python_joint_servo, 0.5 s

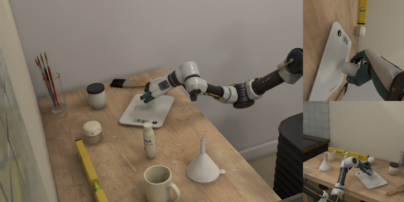R joints 28 40 108 8 -76 -28, 551 -519 78, 21 -76 -62, 96 27 0, 46, tips 15 15 124, 24 75 126, 6 77 125, -10 40 64, -21 39 58. Torso joints 251. Camera 1012 818 920, -28 -81 -52, -92 37 -8
arm.servo_j([0.485, 0.703, 1.884, 0.136, -1.328, -0.494])
arm.gripper.move(0.046)
arm.move_thumb(0.015, 0.015, 0.124)
arm.move_index(0.024, 0.075, 0.126)
arm.move_middle(0.006, 0.077, 0.125)
arm.move_ring(-0.010, 0.040, 0.064)
arm.move_little(-0.021, 0.039, 0.058)
torso.move(0.251)

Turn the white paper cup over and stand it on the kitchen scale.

arm.servo_j([0.412, 0.669, 1.831, 0.004, -1.189, -0.490])
arm.gripper.move(0.043)
arm.move_thumb(0.015, 0.017, 0.124)
arm.move_index(0.024, 0.074, 0.126)
arm.move_middle(0.006, 0.075, 0.125)
arm.move_ring(-0.010, 0.040, 0.063)
